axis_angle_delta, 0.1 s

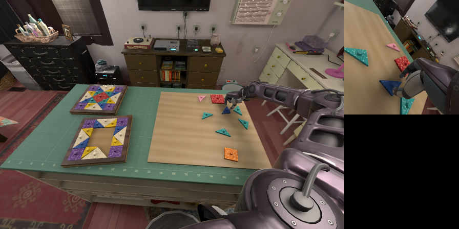R 440 -556 904, 0 0 -100, 99 -13 0, 17, tips 13 19 105, 13 60 105, 6 36 62, -8 34 56, -18 33 50. Base. Head -28 48. Camera 114 -36 1417, 59 -31 -74, -47 -88 0

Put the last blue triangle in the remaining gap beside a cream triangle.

position: -0.1 -0.1 -0.5; rotation: -0.80 0.60 0.02 0.4; gripper: 1.7; thumb: 0.0 0.0 0.0; index: 0.0 0.0 0.0; middle: 0.0 0.0 0.0; ring: 0.0 0.0 -0.1; little: 0.0 0.0 -0.1
base: 0.0 0.0 0.0
